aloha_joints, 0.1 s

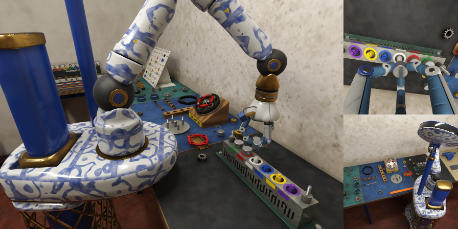R joints -25 31 -29 111 20 44 -105, 487 9 149, -1 -1 -100, 1 100 -1, 26, tips 0 -22 144, 18 10 144, -18 10 144. Torso joints 578. Base. Camera 216 -542 509, 0 91 -41, 100 -2 -4
[-0.435, 0.538, -0.510, 1.935, 0.356, 0.770, -1.838, 0.18, 0.000, -0.022, 0.144, 0.018, 0.010, 0.144, -0.018, 0.010, 0.144, 0.578, 0.000, 0.000, 0.000]

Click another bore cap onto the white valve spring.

[-0.418, 0.567, -0.497, 1.939, 0.377, 0.733, -1.860, 0.07, 0.000, 0.010, 0.124, -0.020, -0.011, 0.112, 0.020, -0.012, 0.112, 0.578, 0.000, 0.000, 0.000]
